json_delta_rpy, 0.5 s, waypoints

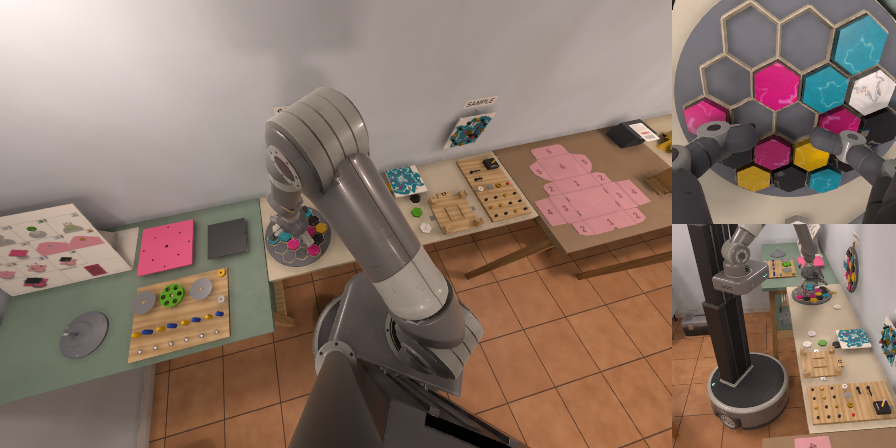R 285 435 46, 2 3 -100, 44 90 3, 48, tips 0 -36 158, 30 123 158, 0 34 161, -30 123 158. Base. Head 19 64. Camera -2 177 878, 41 14 -90, 32 -95 0

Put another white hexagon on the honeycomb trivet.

{"arm": {"position": {"x": 74.9, "y": -175.0, "z": 2.8}, "rotation": {"roll": -0.1, "pitch": 0.5, "yaw": 2.2}, "thumb": {"thumb_x": 0.0, "thumb_y": -0.2, "thumb_z": 0.1}, "index": {"index_x": 0.0, "index_y": 0.4, "index_z": -0.4}, "middle": {"middle_x": 0.0, "middle_y": 0.1, "middle_z": -0.1}, "ring": {"ring_x": 0.0, "ring_y": 0.5, "ring_z": -0.4}}, "head": {"pan": -0.1, "tilt": -0.1}}
